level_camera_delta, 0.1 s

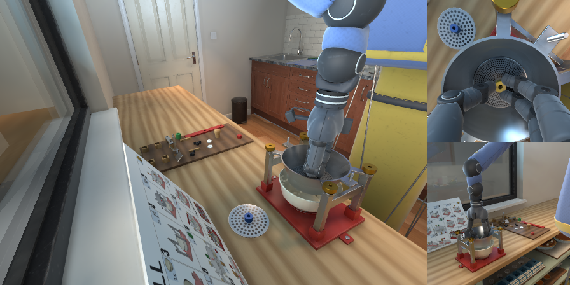R 232 335 415, -2 100 1, 54 0 84, 7, tips 0 -16 176, 15 14 177, -15 13 177. Base. Camera 455, -3 49 87, 100 6 0

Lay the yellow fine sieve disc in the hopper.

R500500500500500500493t500510496i500492497m500493497 B500500500
